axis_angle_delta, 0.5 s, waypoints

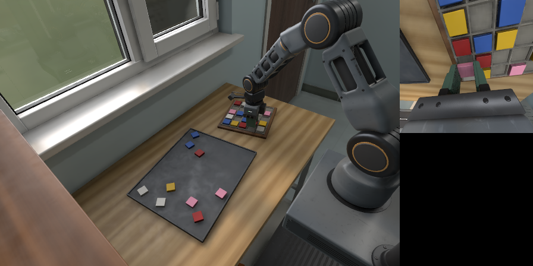R 481 -128 54, 0 0 -100, 28 -96 0, 29. Base. Camera 106 545 689, 54 -51 -67, -75 -66 -9

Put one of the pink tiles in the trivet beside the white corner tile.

position: 0.0 0.1 -1.6; gripper: 2.4
base: 0.0 0.0 0.0
